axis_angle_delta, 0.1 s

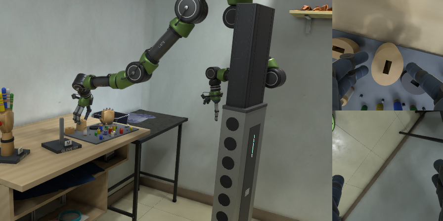R 208 -269 134, 33 -37 -87, 76 -43 48, 126, tips 0 -75 146, 12 74 147, -12 74 147. L 697 302 68, 20 5 -98, 26 -97 0, 55, tips 0 36 145, 12 -36 147, -12 -36 147. Base. Camera -730 1457 552, 58 -79 -22, -79 -60 7

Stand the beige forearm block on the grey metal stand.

right position: 0.0 0.0 0.0; index: 0.0 0.0 0.0; middle: 0.0 0.0 0.0
left position: 0.0 0.0 -0.5; rotation: 0.06 -0.91 0.42 0.1; gripper: 4.6; thumb: 0.0 -0.5 0.0; index: 0.0 0.5 0.0; middle: 0.0 0.5 0.0
base: 0.0 0.0 0.0
